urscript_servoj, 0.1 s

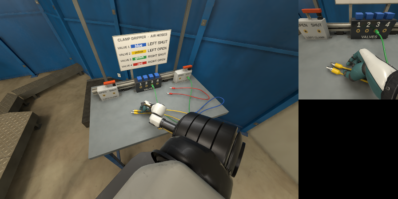R joints -21 30 107 6 -37 80, 407 -367 15, 43 40 -81, 68 -73 0, 8, tips 16 31 124, 15 64 125, 6 44 74, -10 40 67, -21 39 60. Torso joints 438. Base. Head -48 49. Camera 42 -63 688, 44 -49 -76, -74 -67 0
servoj([-0.3658, 0.5257, 1.8604, 0.1038, -0.6462, 1.3917])
rq_move(233)
set_thumb([0.016, 0.031, 0.124])
set_index([0.015, 0.064, 0.125])
set_middle([0.006, 0.044, 0.074])
set_ring([-0.010, 0.040, 0.067])
set_little([-0.021, 0.039, 0.060])
set_torso([0.438])
set_base([0.000, 0.000, 0.0000])
set_head([-0.8395, 0.8557])

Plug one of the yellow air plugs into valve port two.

servoj([-0.3600, 0.5176, 1.8546, 0.1025, -0.6485, 1.3841])
rq_move(220)
set_thumb([0.015, 0.026, 0.124])
set_index([0.015, 0.065, 0.125])
set_base([0.000, 0.000, 0.0003])
